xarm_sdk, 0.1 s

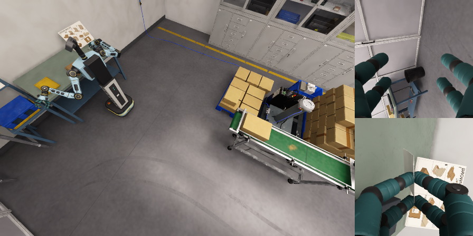R 526 -359 981, 81 36 -46, 42 19 89, 0, tips 18 -5 129, 19 5 130, -19 5 130, -19 -5 130. L 120 729 1004, -24 85 -46, 8 -46 -88, 66, tips 19 42 131, 19 -40 131, -19 -40 131, -19 41 131. Base. Camera -1571 560 2295, 18 -38 -91, -86 -51 4
right.set_servo_cartesian([526.0, -359.0, 981.0, 117.3, 0.4, 113.9])
right.set_gripper_position(0)
right.move_thumb(18.3, -4.6, 129.3)
right.move_index(18.6, 5.3, 130.2)
right.move_middle(-18.6, 5.4, 130.0)
right.move_ring(-18.6, -4.6, 130.0)
left.set_servo_cartesian([119.6, 729.3, 1004.3, -117.7, 2.3, 14.3])
left.set_gripper_position(500)
left.move_thumb(18.6, 41.8, 130.8)
left.move_index(18.6, -40.1, 131.1)
left.move_middle(-18.6, -39.9, 131.1)
left.move_ring(-18.6, 40.6, 131.3)
base.move(0.0, 0.0, 0.0)

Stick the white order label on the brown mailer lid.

right.set_servo_cartesian([546.8, -286.8, 988.3, 125.4, -0.3, 116.4])
right.move_thumb(18.3, 15.4, 116.5)
right.move_index(18.6, -26.4, 106.2)
right.move_middle(-18.6, -26.4, 106.9)
right.move_ring(-18.6, 26.7, 106.5)
left.set_servo_cartesian([235.7, 757.1, 998.7, -119.4, 1.1, -6.2])
left.set_gripper_position(543)
left.move_thumb(18.6, 43.5, 130.4)
left.move_index(18.6, -44.1, 130.6)
left.move_middle(-18.6, -43.9, 130.6)
left.move_ring(-18.6, 43.7, 130.9)
